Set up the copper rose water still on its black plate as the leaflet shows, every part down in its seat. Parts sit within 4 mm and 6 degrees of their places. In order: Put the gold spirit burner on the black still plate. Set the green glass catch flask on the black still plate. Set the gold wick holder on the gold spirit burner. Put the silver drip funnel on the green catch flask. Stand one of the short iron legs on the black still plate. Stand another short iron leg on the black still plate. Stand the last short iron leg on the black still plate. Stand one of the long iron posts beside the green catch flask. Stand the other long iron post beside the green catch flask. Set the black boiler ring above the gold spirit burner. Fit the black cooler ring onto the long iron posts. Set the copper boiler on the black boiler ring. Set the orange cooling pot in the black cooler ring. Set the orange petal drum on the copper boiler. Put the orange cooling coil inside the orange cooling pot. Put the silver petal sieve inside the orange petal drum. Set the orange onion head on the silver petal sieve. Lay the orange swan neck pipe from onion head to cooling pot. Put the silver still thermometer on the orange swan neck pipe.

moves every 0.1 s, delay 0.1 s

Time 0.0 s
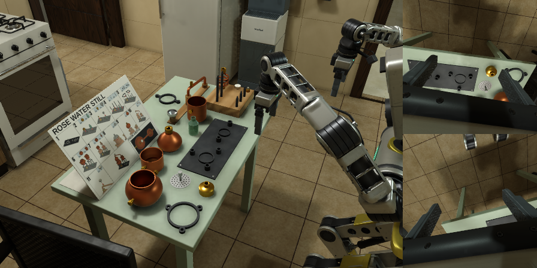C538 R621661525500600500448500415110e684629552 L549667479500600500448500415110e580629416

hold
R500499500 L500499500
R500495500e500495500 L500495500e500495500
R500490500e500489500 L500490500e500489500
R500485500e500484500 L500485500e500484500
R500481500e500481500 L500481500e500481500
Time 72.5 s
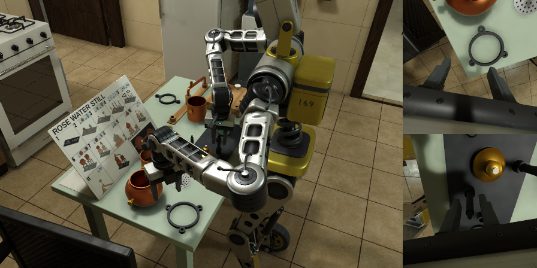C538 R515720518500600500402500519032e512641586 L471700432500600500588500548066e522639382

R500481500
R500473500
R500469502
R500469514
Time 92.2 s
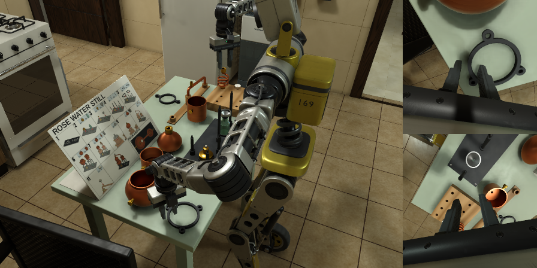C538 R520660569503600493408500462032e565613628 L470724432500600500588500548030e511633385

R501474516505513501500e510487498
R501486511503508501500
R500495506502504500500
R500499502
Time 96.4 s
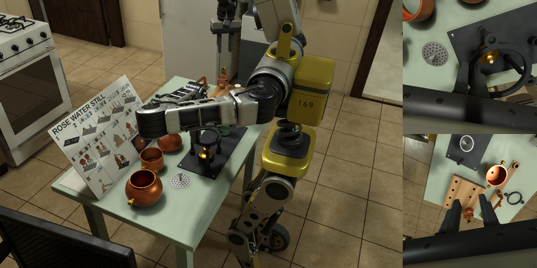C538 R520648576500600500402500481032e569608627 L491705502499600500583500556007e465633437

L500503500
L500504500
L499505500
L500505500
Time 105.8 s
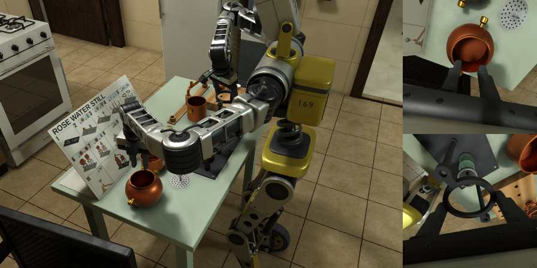C538 R523686551519597518430500572086e529622610 L446697459500600500596500473030e486629401

R500505500
R500505500500500500500
R500505500
R500505500
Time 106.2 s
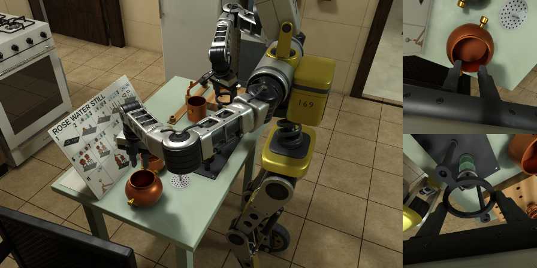C538 R523688551519597518431500572086e529624610 L446697459500600500596500473030e486629401

R500504500
hold
R500502500
hold
R500500500
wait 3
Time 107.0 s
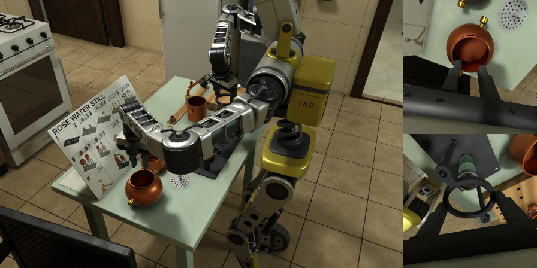C538 R523689551519597518431500572086e529624610 L446697459500600500596500473030e486629401

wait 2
R500500500500500500522 L500507500500500500540
L501514500500500500540
L501516500500500500540
R500499500 L500513500500500500540
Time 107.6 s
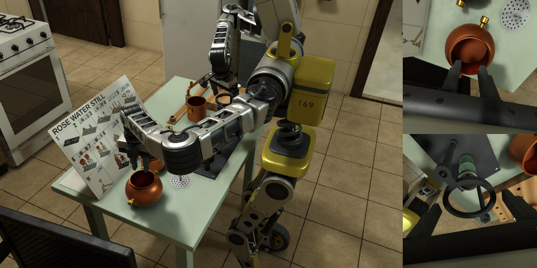C538 R523689551519597518431500572108e529624610 L447701459500600500596500473030e486629401

R500494500 L500507500500500500540
R500488502500499501500 L500502500500500500540
R500482513499495501500 L500500500500500500540
R500480526498490502500
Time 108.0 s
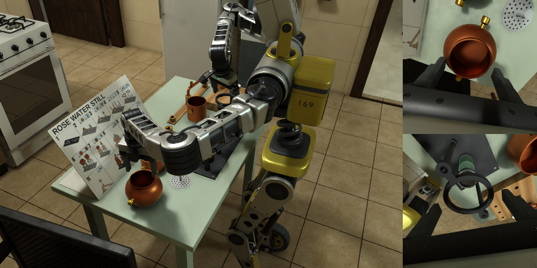C538 R523686552518597518429500571108e529623611 L447703459500600500596500473097e485630401

R500484537497486502500
R501489544497483502500
R501492546496482503500
R501493546496482503500
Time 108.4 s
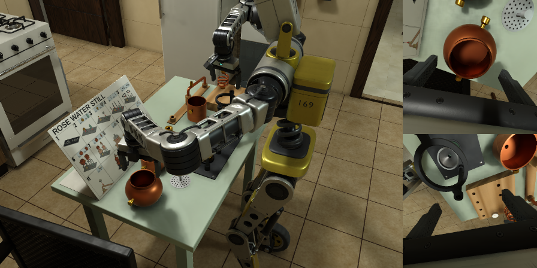C538 R523679569510598516416500554108e546621622 L447703459501600500596500473110e485630401

R503496546496482502500
R506499545496482501500
R510505543496482501500
R512510542496482501500
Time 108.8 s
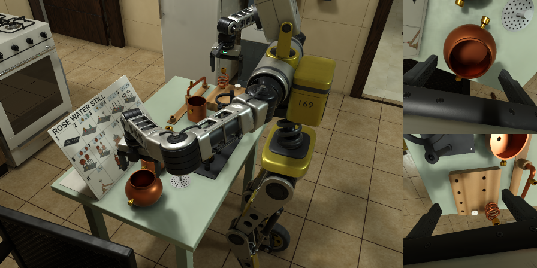C538 R524678589504599511404500529108e573625631 L447703459501600500596500473110e485630401

R516515541496481501500
R519519540496481501500
R521521539496482500500
R520522536496483500500
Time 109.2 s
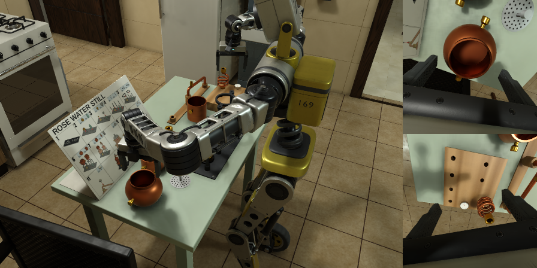C538 R532685607500600504400500502108e597630630 L447703459500600500596500473110e485630401

R515521527497487500500
R510517518498491500500
R505510509
hold
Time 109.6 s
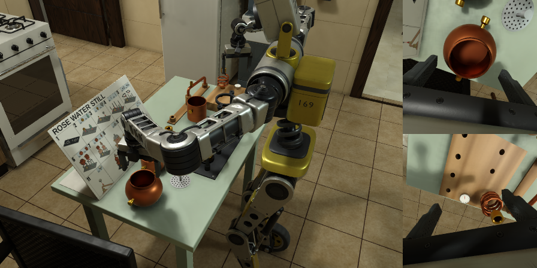C538 R538693617500600500401500485108e609632626 L447703459500600500596500473110e485630401

hold
hold
hold
L500510500
L500519499
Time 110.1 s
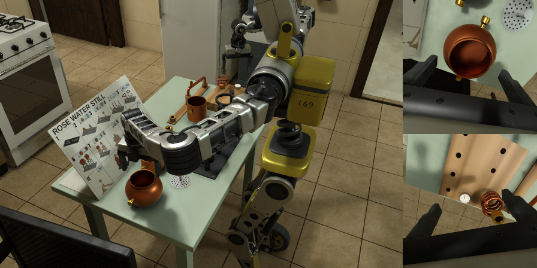C538 R538694617500600500401500485108e609632626 L446704460500600500596500473110e485630401

L500522499
L500519500
L501511500
hold
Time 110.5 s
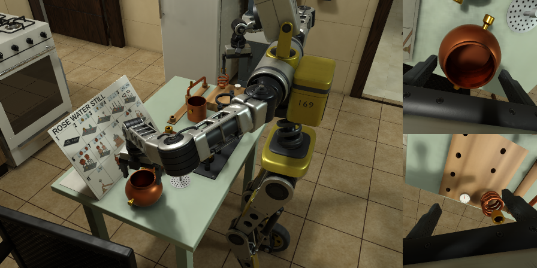C538 R538694617500600500401500485108e609632626 L447712459501600500596499473110e484633403

L500500500
hold
L500500500500500501467
hold
hold
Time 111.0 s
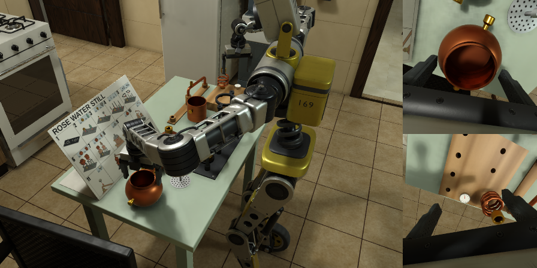C538 R538694617500600500401500485108e609632626 L447713459500600500596500473101e484633403

hold
hold
L500495500
L501489501
L505474506
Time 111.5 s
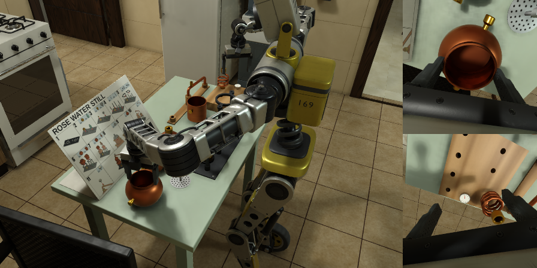C538 R538694617500600500401500485108e609632626 L447712459500600500596500473087e484633402

L512463512
L523463521500499500500
L532469528e495488506
L535473532
